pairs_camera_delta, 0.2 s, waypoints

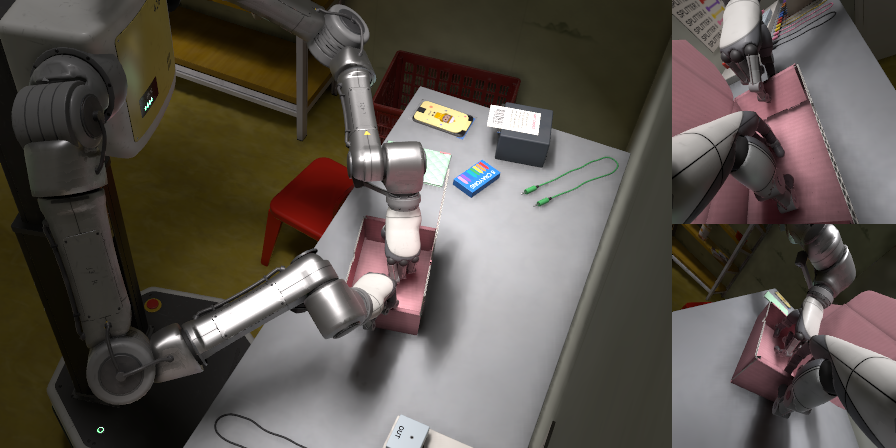R 76 170 1543, 21 58 78, 44 -77 46, 5, tips 19 46 119, 18 84 129, 7 48 68, -11 47 60. L 110 86 1664, -4 53 85, -8 -85 52, 16, tips 16 -27 122, 18 -72 123, 7 -47 80, -11 -44 71. Base. Camera 2152, 3 -67 -74

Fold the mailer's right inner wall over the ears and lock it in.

R: position x=+1 y=+1 z=+6 rotation rx=-3.1 ry=-1.3 rz=+1.1 grip=-5 thumb thumb_x=+0 thumb_y=+1 thumb_z=+1 index index_x=-1 index_y=-1 index_z=+0 middle middle_x=+0 middle_y=+0 middle_z=+6 ring ring_x=+0 ring_y=-1 ring_z=+5 | L: position x=-2 y=+5 z=+11 rotation rx=+1.0 ry=-0.1 rz=+0.3 grip=+7 thumb thumb_x=+0 thumb_y=-1 thumb_z=+0 index index_x=-3 index_y=-13 index_z=+6 middle middle_x=+0 middle_y=+0 middle_z=+0 ring ring_x=+0 ring_y=+0 ring_z=+0 | base forward=+0 left=+0 turn_left=+0.0
